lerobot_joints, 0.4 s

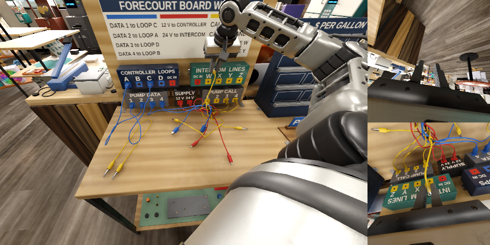R joints 100 83 -81 101 75 -92 50, 442 -497 261, 35 -24 -91, 57 82 0, 12. L joints 69 84 -56 129 68 -73 47, 445 329 242, 65 0 -76, 0 100 0, 27. Torso joints 443. Base. Head -40 43. Camera 104 -53 472, 56 -47 -68, -64 -77 0
{"right_j1.pos": 100.1, "right_j2.pos": 83.0, "right_j3.pos": -81.5, "right_j4.pos": 100.9, "right_j5.pos": 74.9, "right_j6.pos": -92.3, "right_j7.pos": 50.1, "right_grip.pos": 11, "left_j1.pos": 69.4, "left_j2.pos": 83.7, "left_j3.pos": -56.0, "left_j4.pos": 129.2, "left_j5.pos": 68.2, "left_j6.pos": -73.4, "left_j7.pos": 46.8, "left_grip.pos": 24, "t1.pos": 443.4, "forward.pos": 0.0, "left.pos": 0.0, "turn_left.pos": 0.0, "pan.pos": -39.9, "tilt.pos": 43.0}

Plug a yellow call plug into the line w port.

{"right_j1.pos": 96.3, "right_j2.pos": 84.4, "right_j3.pos": -83.2, "right_j4.pos": 102.1, "right_j5.pos": 73.6, "right_j6.pos": -87.1, "right_j7.pos": 51.3, "right_grip.pos": 0, "left_j1.pos": 69.4, "left_j2.pos": 83.7, "left_j3.pos": -56.0, "left_j4.pos": 129.2, "left_j5.pos": 68.2, "left_j6.pos": -73.4, "left_j7.pos": 46.8, "left_grip.pos": 24, "t1.pos": 443.4, "forward.pos": 0.0, "left.pos": 0.0, "turn_left.pos": 0.0, "pan.pos": -39.8, "tilt.pos": 43.0}
